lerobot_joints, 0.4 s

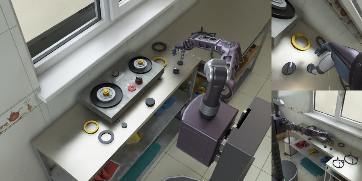R joints 98 79 -122 68 97 -32 5, 480 -561 69, -1 0 -100, 96 -28 -1, 47, tips 13 9 104, 20 69 105, 5 70 105, -9 34 56, -18 33 50. Torso joints 620. Base. Camera -135 659 1232, 41 -53 -74, -79 -61 0
{"j1.pos": 98.3, "j2.pos": 79.2, "j3.pos": -121.9, "j4.pos": 68.5, "j5.pos": 97.3, "j6.pos": -32.0, "j7.pos": 5.3, "grip.pos": 59, "thumb_x.pos": 12.6, "thumb_y.pos": 9.4, "thumb_z.pos": 104.4, "index_x.pos": 20.0, "index_y.pos": 69.2, "index_z.pos": 105.1, "middle_x.pos": 5.4, "middle_y.pos": 69.6, "middle_z.pos": 105.5, "ring_x.pos": -8.6, "ring_y.pos": 34.1, "ring_z.pos": 55.6, "little_x.pos": -17.6, "little_y.pos": 33.2, "little_z.pos": 49.9, "t1.pos": 619.6, "forward.pos": 0.0, "left.pos": 0.0, "turn_left.pos": 0.0}

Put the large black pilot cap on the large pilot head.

{"j1.pos": 85.0, "j2.pos": 74.7, "j3.pos": -119.6, "j4.pos": 56.8, "j5.pos": 112.5, "j6.pos": -24.2, "j7.pos": -5.5, "grip.pos": 59, "thumb_x.pos": 12.6, "thumb_y.pos": 9.4, "thumb_z.pos": 104.4, "index_x.pos": 20.0, "index_y.pos": 69.3, "index_z.pos": 105.1, "middle_x.pos": 5.4, "middle_y.pos": 69.8, "middle_z.pos": 105.5, "ring_x.pos": -8.6, "ring_y.pos": 33.5, "ring_z.pos": 54.7, "little_x.pos": -18.1, "little_y.pos": 33.2, "little_z.pos": 49.3, "t1.pos": 619.7, "forward.pos": 0.0, "left.pos": 0.1, "turn_left.pos": 0.0}
